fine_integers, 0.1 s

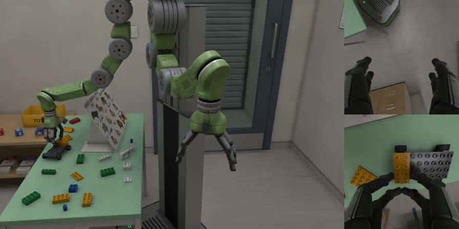R 414 -410 771, 0 1 -100, 69 73 1, 29, tips 18 -22 146, 18 23 146, -18 7 142, -18 -7 142. L 179 555 1081, 0 0 -100, -65 76 0, 126, tips 18 74 147, 18 -74 147, -18 -74 147, -18 74 147. Base. Camera 629 1067 1507, -50 -77 -40, -84 55 0
41361,-41017,77065,11588,29185,155,2891,1837,-2155,14564,1842,2336,14650,-1842,702,14210,-1842,-691,14209,17929,55458,108139,-10952,29445,78,12610,1844,7400,14658,1842,-7408,14653,-1842,-7408,14654,-1842,7408,14654,0,0,0

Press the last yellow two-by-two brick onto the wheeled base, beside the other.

41332,-41010,76982,11565,29144,107,3272,1837,-2453,14564,1842,2679,14648,-1842,1200,14211,-1842,-1188,14210,17914,55472,108124,-10951,29436,68,12610,1844,7402,14656,1842,-7410,14652,-1842,-7410,14652,-1842,7410,14652,-1,1,1
